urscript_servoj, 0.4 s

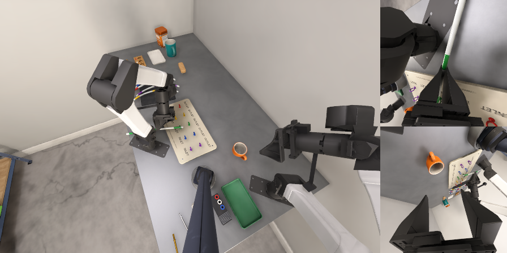R joints 16 -50 126 73 55 -18, 149 -184 179, 24 67 -71, -73 60 32, 75. L joints 5 -4 137 75 76 -66, 146 291 34, -48 -20 -86, 79 33 -52, 8. Camera -98 23 628, 46 17 -87, 35 -94 0
servoj([0.2807, -0.8702, 2.2029, 1.2805, 0.9588, -0.3096]) # right
rq_move(0) # right
servoj([0.0833, -0.0757, 2.3979, 1.3118, 1.3300, -1.1533]) # left
rq_move(229) # left

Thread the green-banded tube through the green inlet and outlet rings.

servoj([0.2308, -0.0841, 2.4133, 1.2742, 1.2497, -0.9525]) # left
rq_move(255) # left
